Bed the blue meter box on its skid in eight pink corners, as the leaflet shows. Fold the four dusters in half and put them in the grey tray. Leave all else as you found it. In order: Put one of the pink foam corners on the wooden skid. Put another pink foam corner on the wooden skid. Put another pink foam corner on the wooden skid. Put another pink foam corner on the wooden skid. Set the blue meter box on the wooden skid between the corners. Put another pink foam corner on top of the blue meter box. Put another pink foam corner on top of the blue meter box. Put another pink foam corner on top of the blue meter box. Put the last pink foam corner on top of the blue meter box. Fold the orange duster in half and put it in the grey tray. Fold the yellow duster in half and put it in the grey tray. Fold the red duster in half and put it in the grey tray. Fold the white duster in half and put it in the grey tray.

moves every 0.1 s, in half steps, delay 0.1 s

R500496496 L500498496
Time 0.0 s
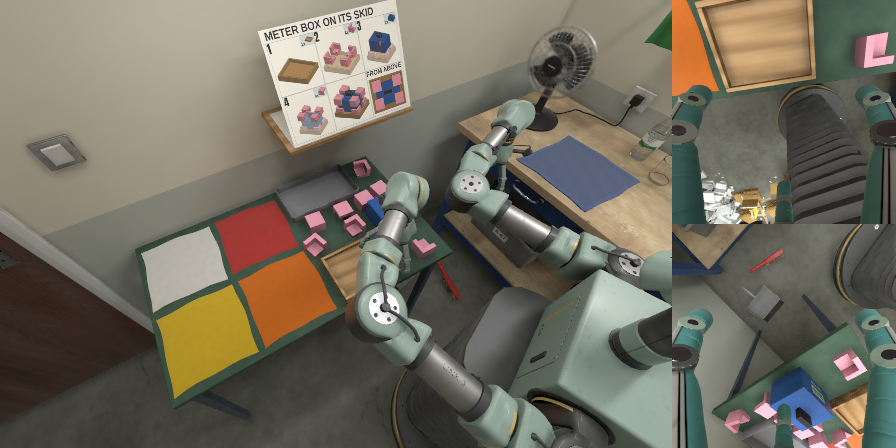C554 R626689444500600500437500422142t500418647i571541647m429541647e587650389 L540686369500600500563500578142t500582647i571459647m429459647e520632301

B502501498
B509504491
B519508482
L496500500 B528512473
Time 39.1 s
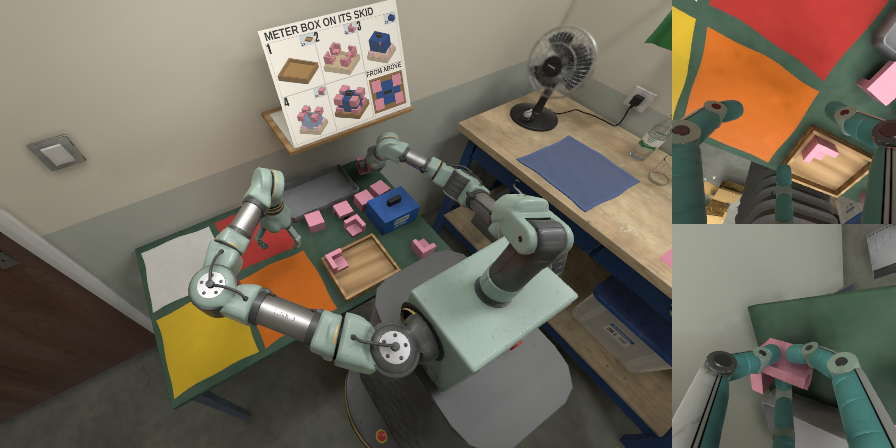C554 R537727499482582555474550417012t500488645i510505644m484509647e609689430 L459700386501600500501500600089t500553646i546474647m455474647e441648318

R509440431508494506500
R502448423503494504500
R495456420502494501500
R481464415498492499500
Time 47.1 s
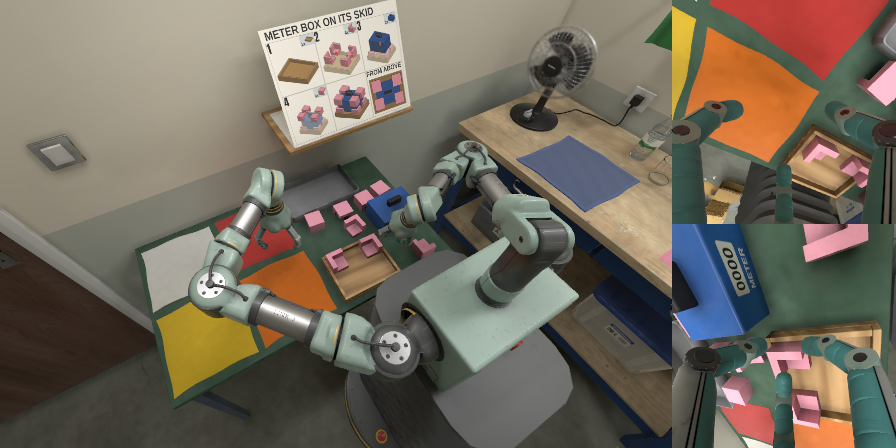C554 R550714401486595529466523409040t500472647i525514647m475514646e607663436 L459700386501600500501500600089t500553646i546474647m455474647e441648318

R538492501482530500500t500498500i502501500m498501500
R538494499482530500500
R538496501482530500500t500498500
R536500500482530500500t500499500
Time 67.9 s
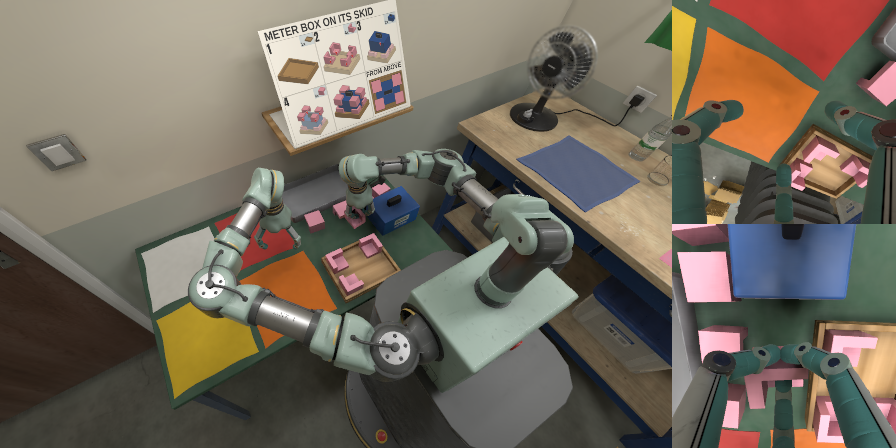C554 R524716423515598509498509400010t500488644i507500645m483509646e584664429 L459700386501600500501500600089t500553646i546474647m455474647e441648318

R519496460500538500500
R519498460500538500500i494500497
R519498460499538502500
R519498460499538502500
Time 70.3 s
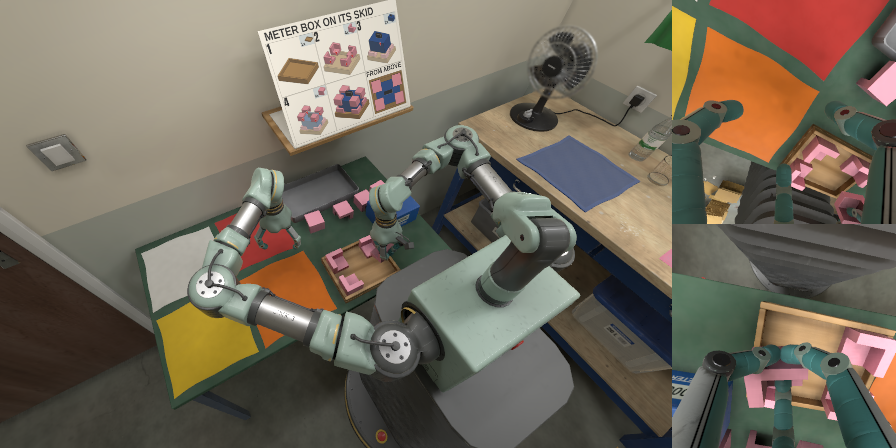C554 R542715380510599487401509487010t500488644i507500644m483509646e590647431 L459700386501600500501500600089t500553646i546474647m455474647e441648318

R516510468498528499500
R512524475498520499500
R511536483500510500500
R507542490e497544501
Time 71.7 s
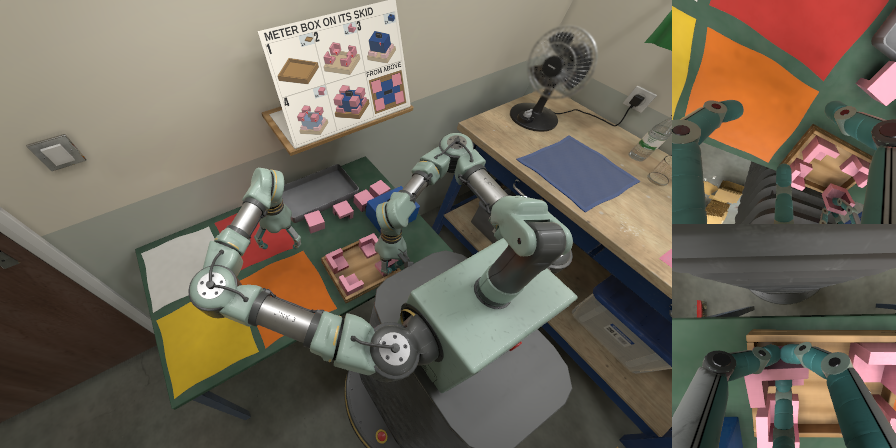C554 R544725375508599486400508502010t500488644i507500644m483509646e589654431 L459700386501600500501500600089t500553646i546474647m455474647e441649318

R503500499506504505500
R504502497507504504500
R504502497507504504500
R502502496505502503500
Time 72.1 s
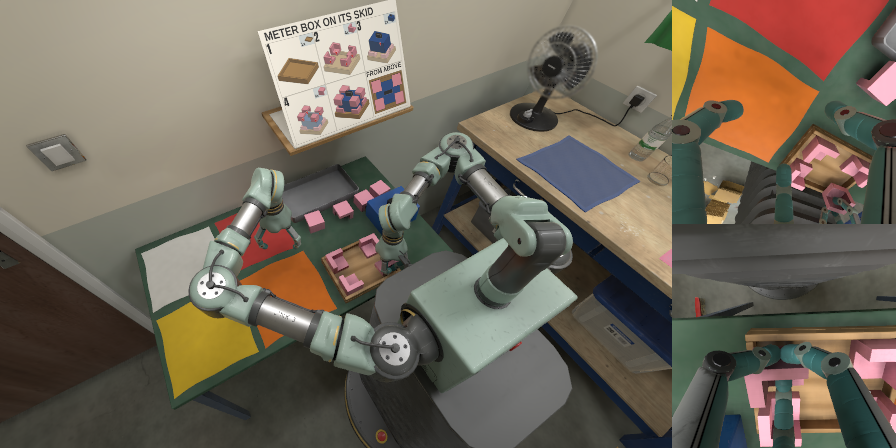C554 R544726375506599489400506505010t500488644i507500644m483509646e588653431 L459700386501600500501500600089t500553646i546474647m455474647e441649318

R501500498505502504500
R504500497505504503500
R504502497507504504500
R504506497m507496496
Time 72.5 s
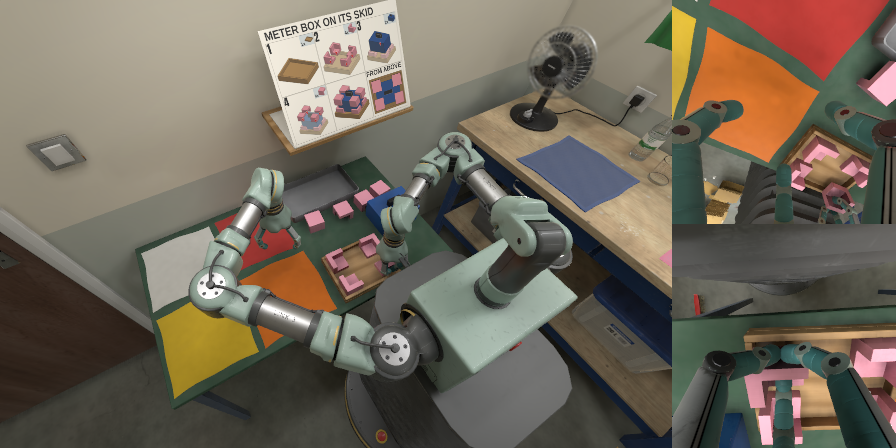C554 R544726374503600493400504507010t500488644i507500644m483509646e587652430 L459700386501600500501500600089t500553646i546474647m455474647e441649318

R501508498504502502500i495500499m507496497
R503510499
R503512499t501502499
R503512499t501503499
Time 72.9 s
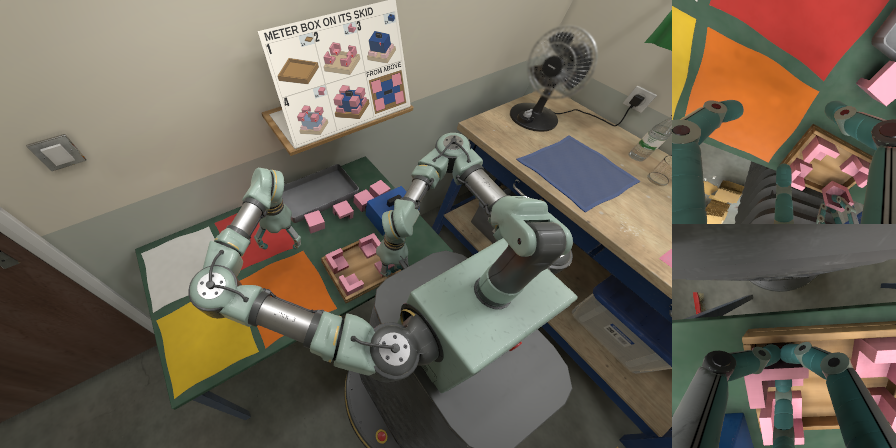C554 R544728374503600495400503508010t500488644i507500645m483509646e586653430 L459700386501600500501500600089t500553646i546474647m455474647e441649318

R503512499t501503499
R503512499t501503499m508496496
R503512499t501503499i494499497
R503510499
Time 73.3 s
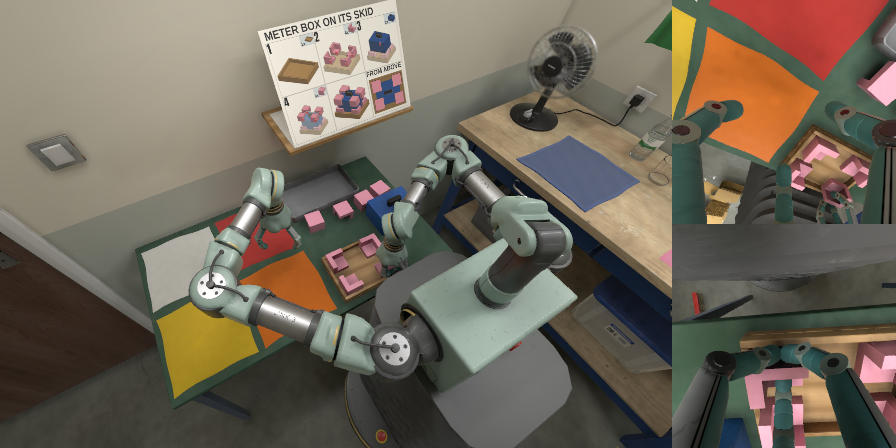C554 R544731374503600495400503508009t500488645i507500645m483509646e586656430 L459700386501600500501500600089t500553646i546474647m455474647e441649318

R503506499t501502499
R503504499t501502499
Rt501502499
Rt501503499
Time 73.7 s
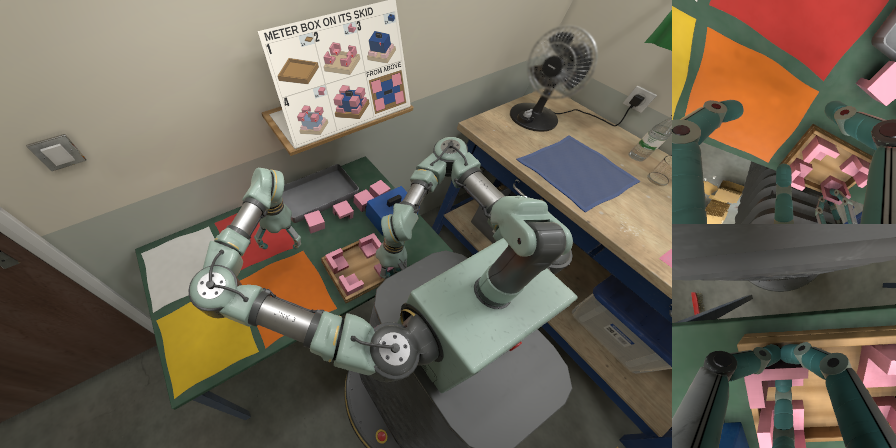C554 R544732374502600495400503508009t500488645i507500645m483509646e586657430 L459700386501600500501500600089t500553646i546474647m455474647e441649318

R503498499t501503499
Rt501503499
Rt501502499i496500498m506497497
Rt500501499i498500499m502499499
Rt500499500i501500500m499500500
Rt500498500i502501500m498501500
Rt500496500i503502500m498501500
Rt500496500i504503500m497502500
Rt500488501i515511501m491506500
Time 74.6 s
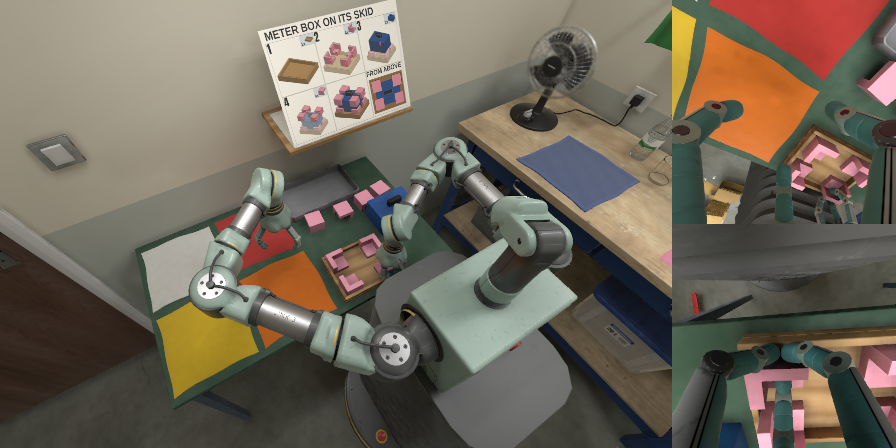C554 R544732374502600495400503508016t500485645i510501645m480511646e586657430 L459700386501600500501500600089t500553646i546474647m455474647e441649318

Rt500488501i515512501m491506500
Rt500490501i512510501m494504500
Rt500495501i506506501m500500501
hold
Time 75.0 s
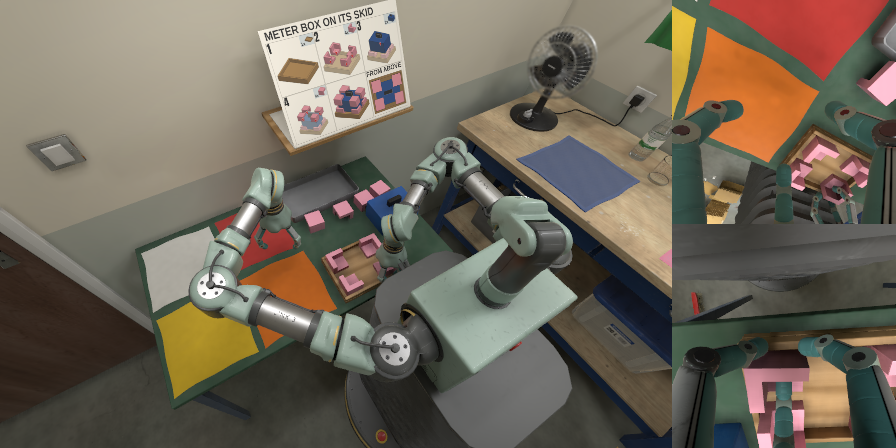C554 R544732374502600495400503508042t500472646i524513646m472516646e586657430 L459700386501600500501500600089t500553646i546474647m455474647e441649318

hold
R503486499
R503474499e505486503
R502456501e509472504
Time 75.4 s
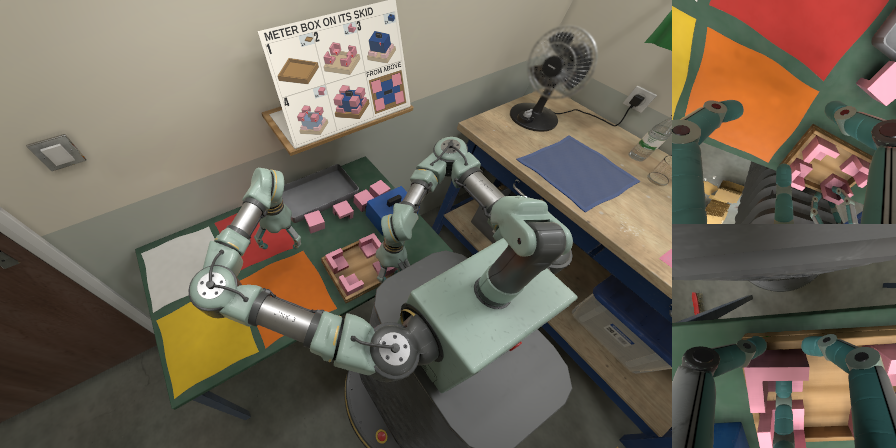C554 R544731374503600495400503508042t500472647i525514646m474515647e586655430 L459700386501600500501500600089t500553646i546474647m455474647e441648318

R502442501
R502430505501502503500
R504424511502504501500t500499500
R505430527502512501500
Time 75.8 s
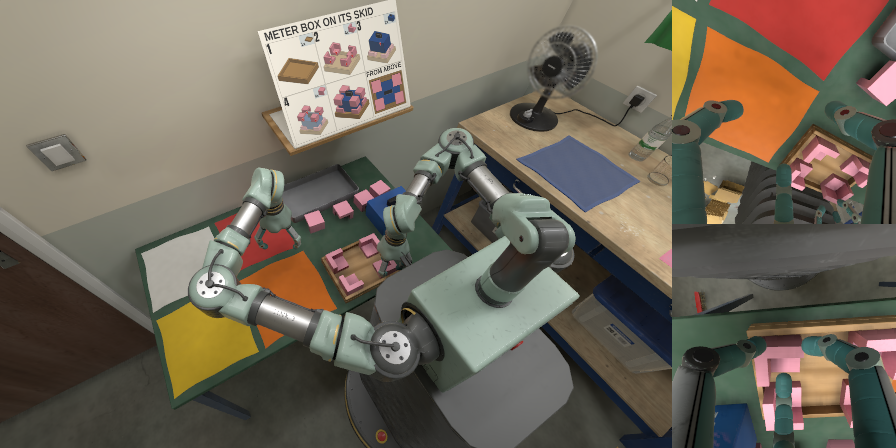C554 R544719376501600495400502509042t500471647i525514646m474515647e588645430 L459700386501600500501500600089t500553646i546474647m455474647e441648318

R508444542500520500500i501501500
R513464560500530500500t500499500
R514476571500534500500t500499500i502501500m499501499e567490517
R515482579503536499500e565496516
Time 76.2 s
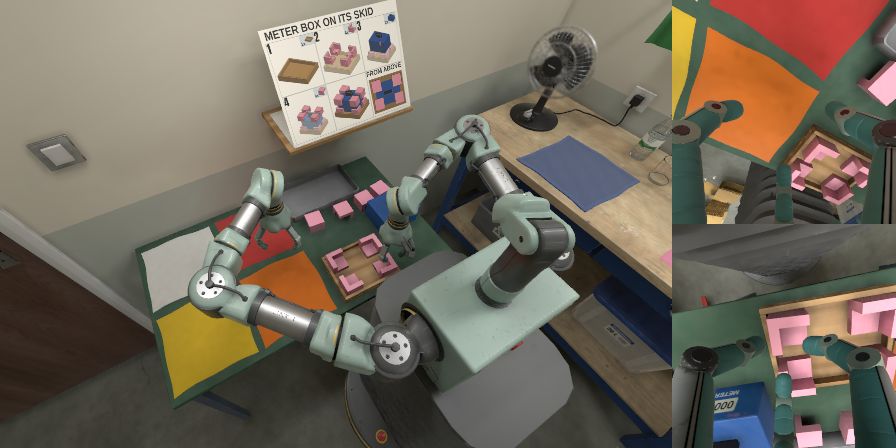C554 R545712385501600495403502525043t500470647i526515646m474515647e598638432 L459700386500600500501500600089t500553646i546474647m455474647e441648318

R515482579503538499500t500499500m499501500
R515482579504538500500
R516482577504538500500t500499500
R516484577503538499500 L504498497
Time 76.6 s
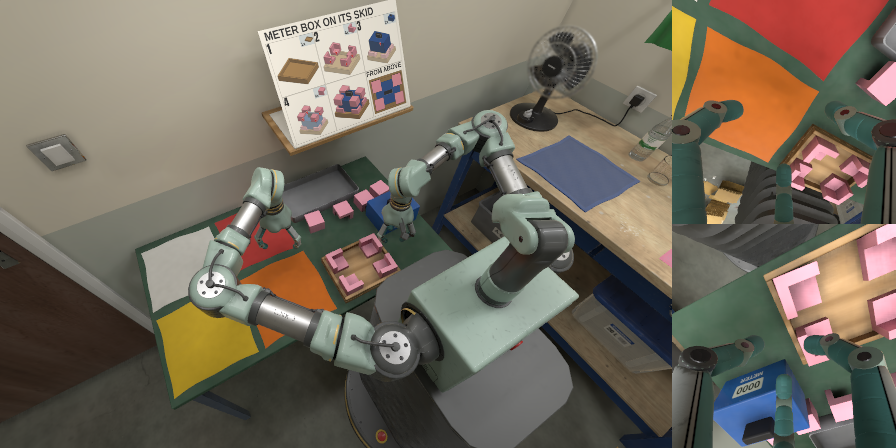C554 R548709400500600497412502547046t500469647i527515646m473516647e608636434 L459700386500600500501500600089t500553646i546474647m455474647e441648318

R515482579502538501500t500499500i501501500m499500500
R515484579502538501500
R515484579504538502500t500499500m499501500
R514482576504538500500i501500500
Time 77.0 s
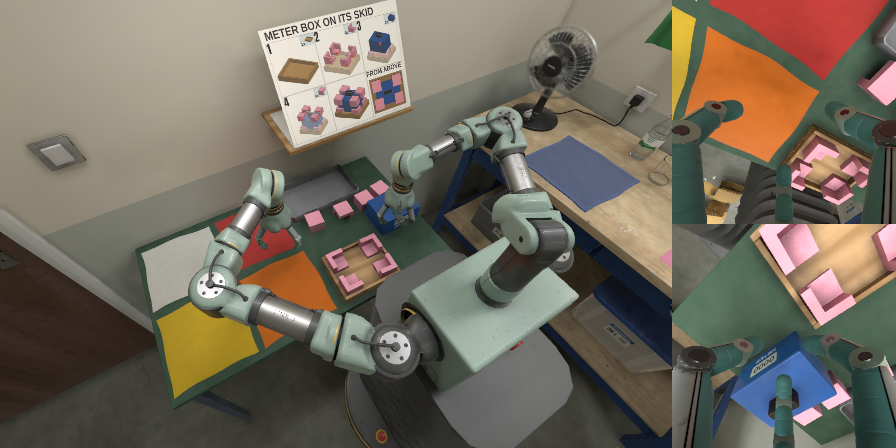C554 R550706414499600498426501567047t500468647i527516646m472516647e617634434 L459700386500600500501500600089t500553646i546474647m455474647e441648318

R514482576503536499500t500499500i501500500m499501500
R514484576503536499500
R513488573502532501500
R511494568502526501500
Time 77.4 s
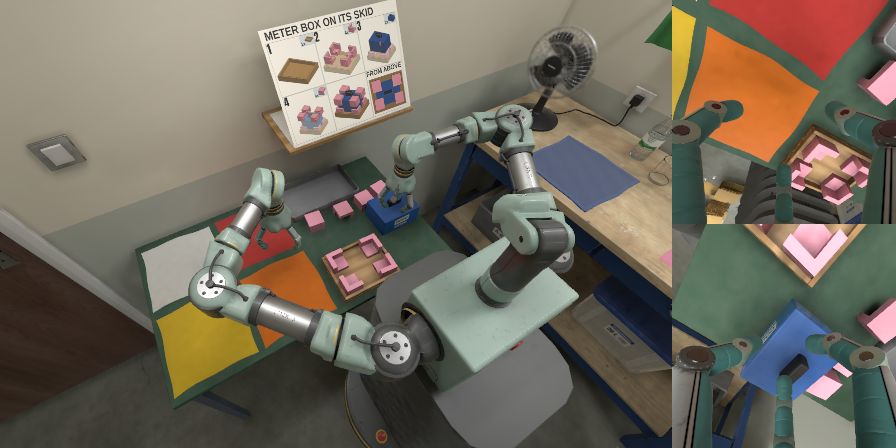C554 R552704428499600499442500582049t500467647i528516646m472517647e622633434 L459700386500600500501500600089t500553646i546474647m455474647e441648318

R510500563502518501500
R507508555503510499500
R507510546
R506510534
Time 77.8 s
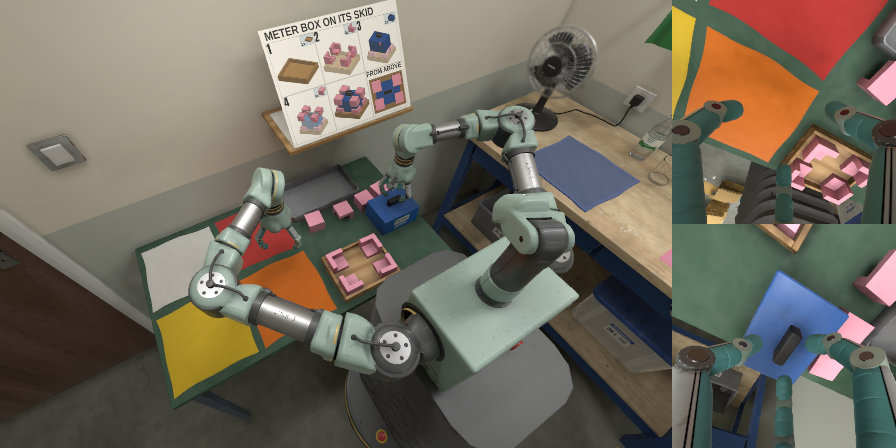C554 R553705439499600500450500586049t500467647i528516646m472517647e623635434 L459700386500600500501500600089t500553646i546474647m455474647e441648318

R504508524500502500500
R503504512
hold
hold
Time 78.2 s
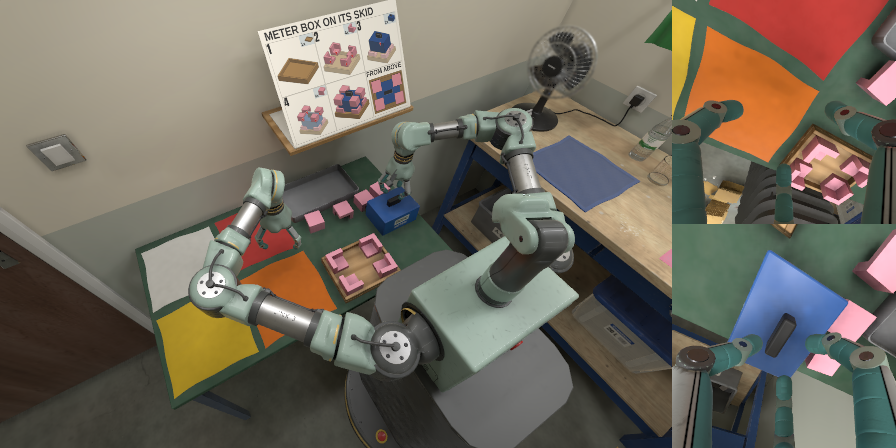C554 R554706442500600500450500587049t500467647i528516646m472517647e623636435 L459700386500600500501500600089t500553646i546474647m455474647e441648318

hold
hold
hold
R499498497
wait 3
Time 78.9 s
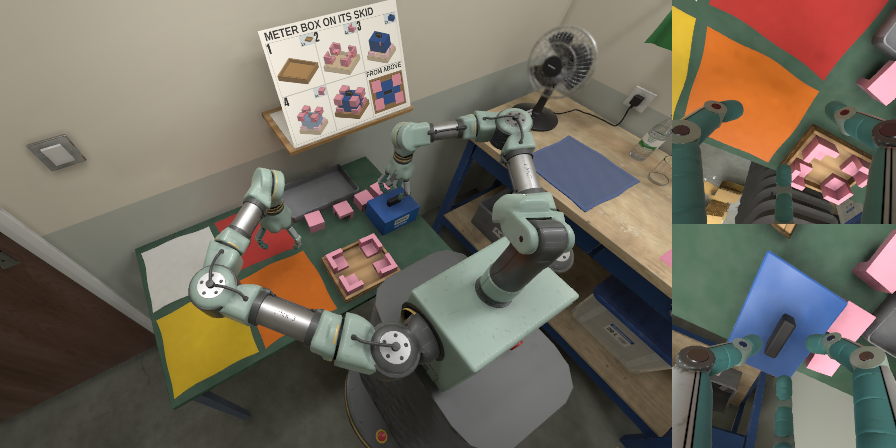C554 R553707442500600500450500587049t500467647i528516646m472517647e623636435 L459700386500600500501500600089t500553646i546474647m455474647e441648318

R502508496
R504518497
R503532499
R503538499500498500500
R501542498
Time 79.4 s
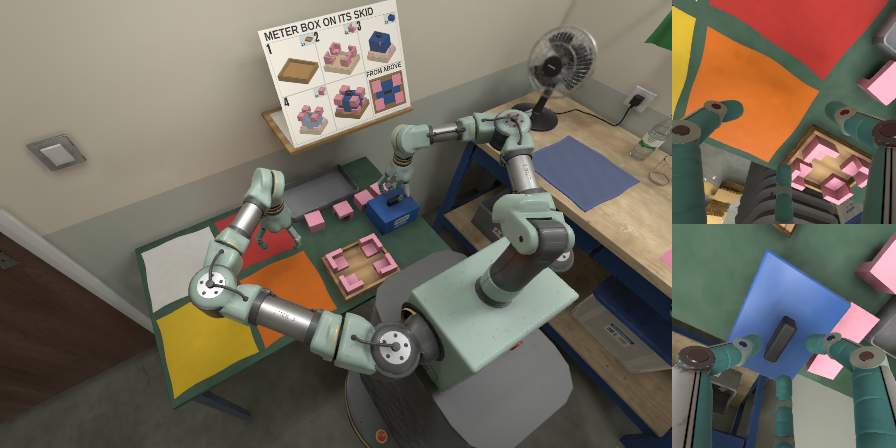C554 R553711442500600500450500587049t500467647i528516646m472517647e623639435 L459700386500600500501500600089t500553646i546474647m455474647e441648318

R501540498
R501534498
R501524498
R501512498
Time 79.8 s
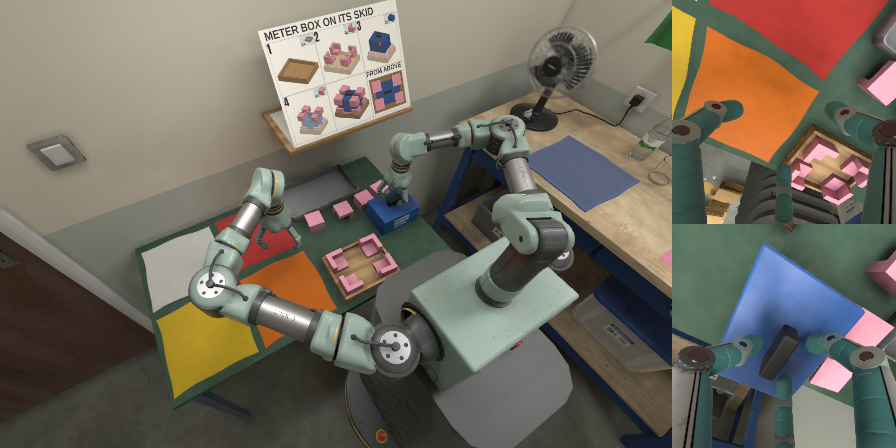C554 R553718442500600500450500586049t500467647i528516646m472517647e622644436 L459700386500600500501500600089t500553646i546474647m455474647e441648318

hold
hold
hold
Rt500505500i496498500m505497500
hold
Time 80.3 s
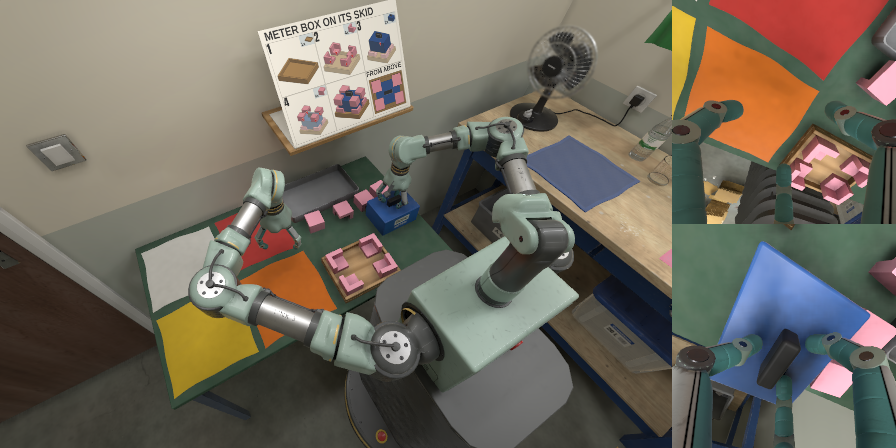C554 R553719442500600500450500586048t500468647i528516646m472516647e622644436 L459700386500600500501500600089t500553646i546474647m455474647e441648318

Rt500505500i496498500m505497500
Rt500505500i496498500m505497500
Rt500505500i496498500m505497500
Rt500505500i496498500m505497500
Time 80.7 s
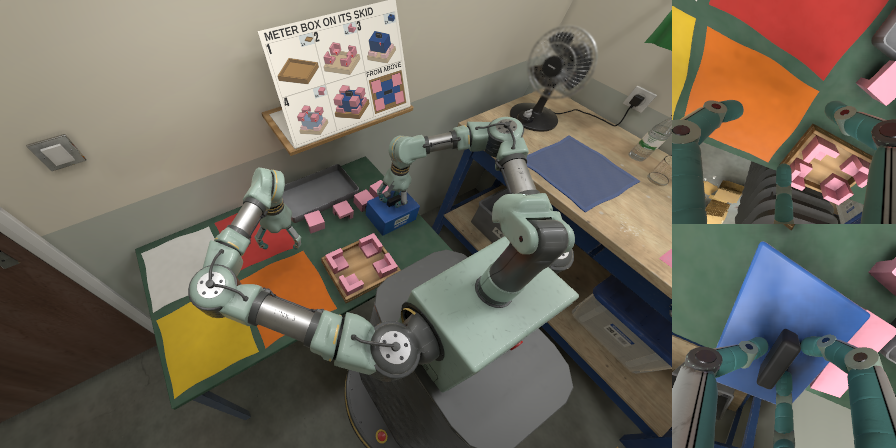C554 R553719442500600500450500586034t500475647i523513646m479513647e622644436 L459700386500600500501500600089t500553646i546474647m455474647e441648318

Rt500505500i496498500m505497500
Rt500505500i496498500m505497500
Rt500500499i496497500m505497500
Rt500499499i496497500m501499499
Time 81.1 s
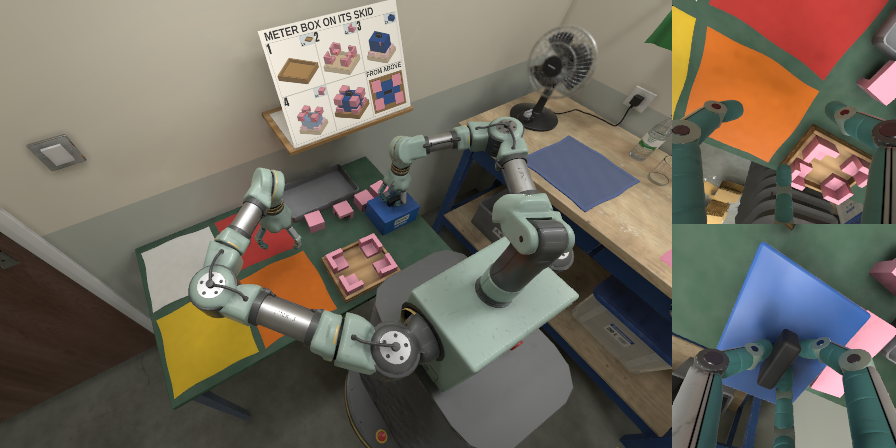C554 R553719442500600500450500586025t500478647i518511647m484510647e622644436 L459700386500600500501500600089t500553646i546474647m455474647e441648318

Ri496497500
Ri496497500
Ri495497500
hold
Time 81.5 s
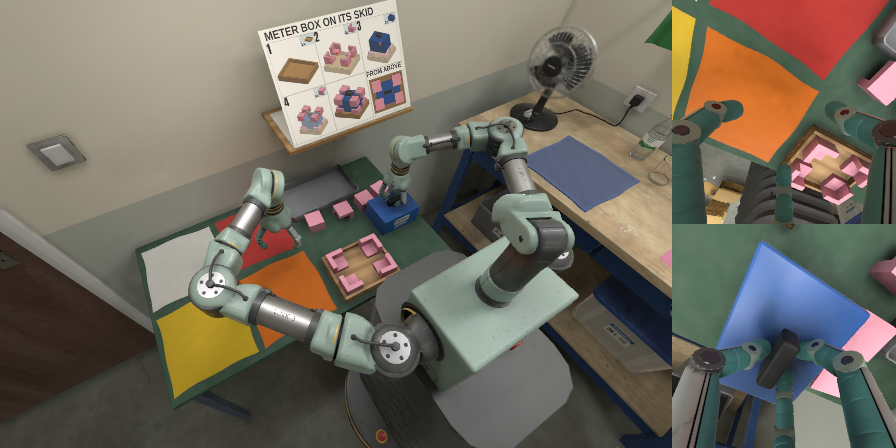C554 R553719442500600500450500586023t500477646i515509647m484510646e622644436 L459700386500600500501500600089t500553646i546474647m455474647e441648318

Rt500499500i495496499
Ri494496499
Ri494495499
Ri494495499
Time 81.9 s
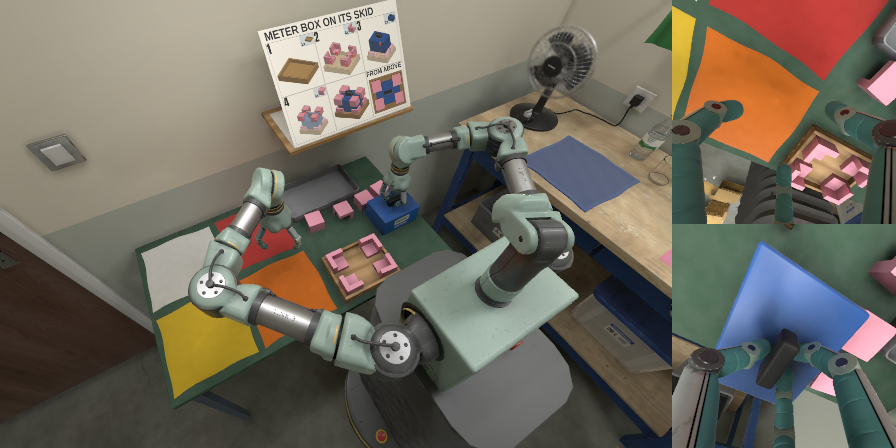C554 R553719442500600500450500586022t500476646i511508648m484510646e622644436 L459700386500600500501500600089t500553646i546474647m455474647e441648318

Ri494494498
Ri494494498
Rt500511496i484488489m514492493
Rt500523489i472481476m527484482
Rt500531482i466477463m533481471
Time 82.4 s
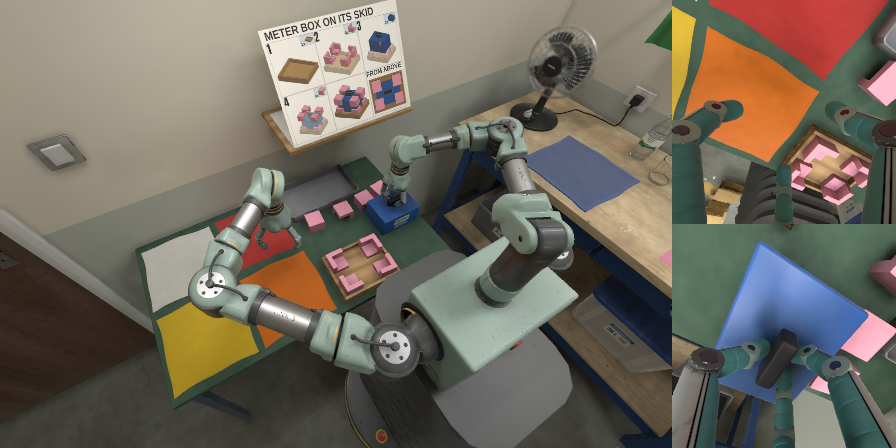C554 R553719442500600500450500586012t500477646i503507646m489507644e622644436 L459700386500600500501500600089t500553646i546474647m455474647e441648318

Ri471478468m526483477
Rt500530482i471477469m527483476
hold
hold
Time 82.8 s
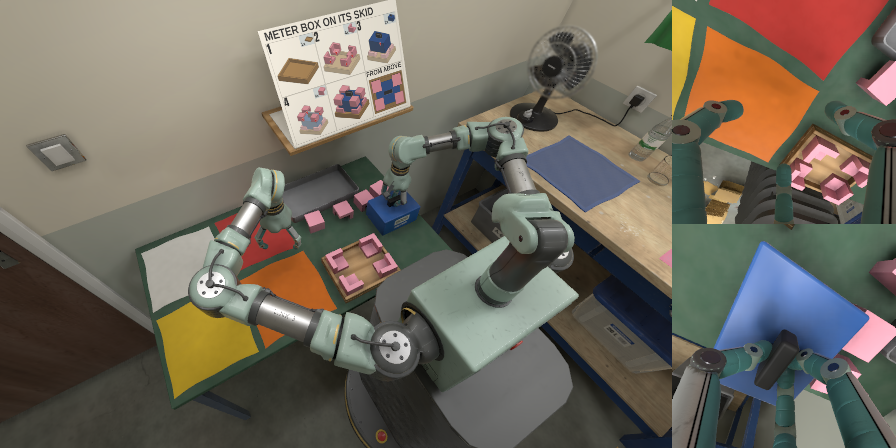C554 R553719442500600500450500586009t500479645i502506645m492507642e622644436 L459700386500600500501500600089t500553646i546474647m455474647e441648318

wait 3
R504490497
R504484497i472476470
R504472497e498494499
R502458496e499486497
